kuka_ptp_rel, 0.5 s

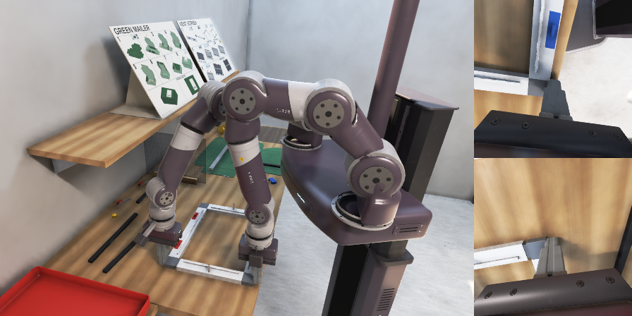R joints -23 68 5 76 -1 28 138, 507 -4 18, 3 0 -100, 92 -40 3, 0. L joints -24 42 34 121 0 -15 91, 257 101 20, -4 2 -100, -91 40 4, 0. Torso joints 827. Base. Camera 448 704 681, -18 -88 -44, -98 18 4

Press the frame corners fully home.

R: PTP_REL {A1 -0.32, A2 -0.62, A3 0.38, A4 0.91, A5 -0.03, A6 -0.67, A7 0.35}
L: PTP_REL {A1 0.14, A2 0.12, A3 -0.33, A4 -0.38, A5 -0.01, A6 0.58, A7 -0.14}
